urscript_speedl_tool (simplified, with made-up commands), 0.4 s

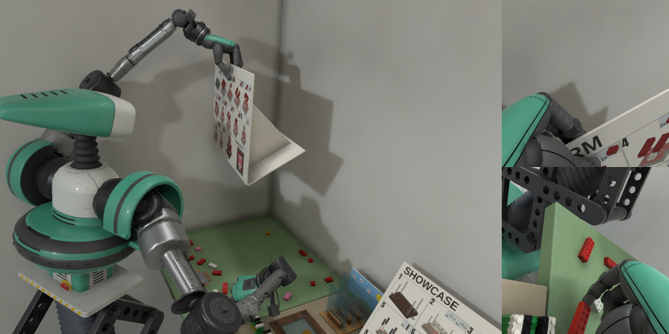R 10 850 942, 4 93 36, -100 1 9, 27, tips 14 18 124, 15 76 125, 7 45 63, -10 42 56, -22 42 51. L -46 204 1205, 28 92 -29, -95 22 -21, 0, tips 15 -35 124, 21 -48 125, 5 -46 123, -12 -45 120, -28 -49 109. Base. Camera 878, 1 38 92, 100 -3 0

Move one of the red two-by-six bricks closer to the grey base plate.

right: speedl(in_tool([0.021, 0.008, 0.026, -0.03, 0.00, -0.04]), a=5)
right: rq_move(222)
right: set_thumb([0.000, 0.000, 0.000])
right: set_index([0.000, 0.000, 0.000])
right: set_middle([0.000, 0.000, 0.000])
right: set_ring([0.000, 0.000, 0.000])
right: set_little([0.000, 0.000, 0.000])
left: speedl(in_tool([0.000, 0.000, 0.000, 0.00, 0.00, 0.00]), a=5)
left: rq_move(255)
left: set_thumb([0.000, 0.000, 0.000])
left: set_index([0.000, 0.000, 0.000])
left: set_middle([0.000, 0.000, 0.000])
left: set_ring([0.000, 0.000, 0.000])
left: set_little([0.000, 0.000, 0.000])
set_base([0.000, 0.000, 0.000])
